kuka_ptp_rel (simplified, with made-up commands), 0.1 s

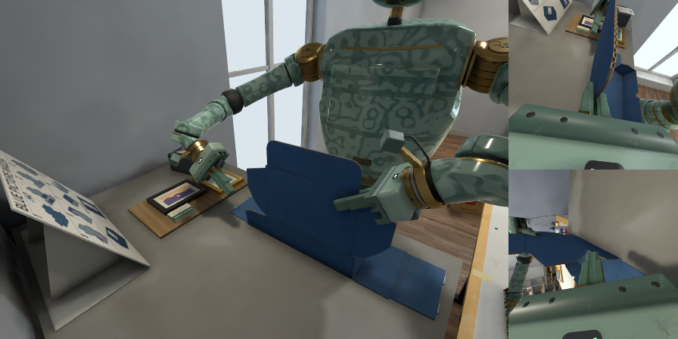R joints 58 51 -56 79 142 -76 12, 541 -215 121, 12 83 -54, 33 -55 -77, 0. L joints 69 37 -59 87 133 -79 -33, 528 76 192, -3 -81 -58, -100 3 1, 3. Torso joints 348. Base. Camera 915 194 474, -67 -57 -48, -62 78 -5

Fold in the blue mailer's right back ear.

R: PTP_REL {A1 -0.42, A2 -0.37, A3 -0.79, A4 -1.01, A5 -0.16, A6 0.68, A7 2.37}
L: GRIP(0.0)
